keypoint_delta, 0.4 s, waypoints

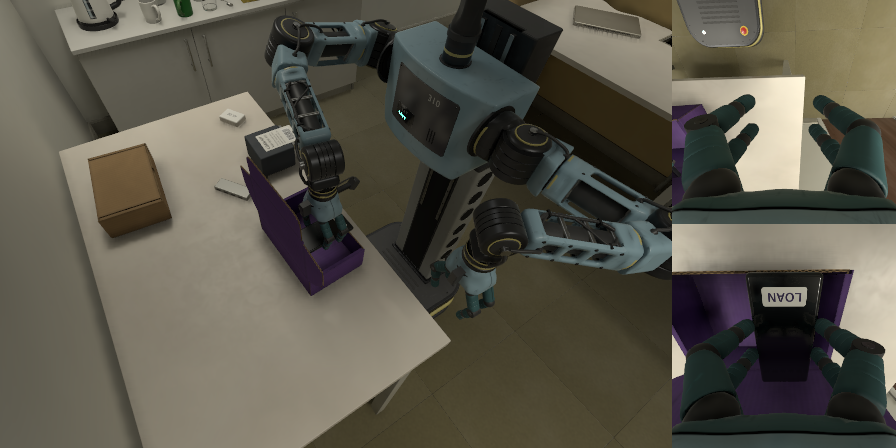R -9 698 499, 0 100 0, 58 0 -82, 60, tips 19 -38 131, 19 39 131, -19 39 131, -19 -38 131. L 254 653 319, 0 100 1, 50 1 -87, 59, tips 18 38 131, 19 -38 131, -19 -38 131, -19 38 131. Base. Camera 1618, 2 80 59, 100 -3 0

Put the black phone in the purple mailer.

R492586492508499488491499512t500512498i500479497m500479497r500521497 L500500500497500504501500496t500500500m500500500r500500500 B500500500
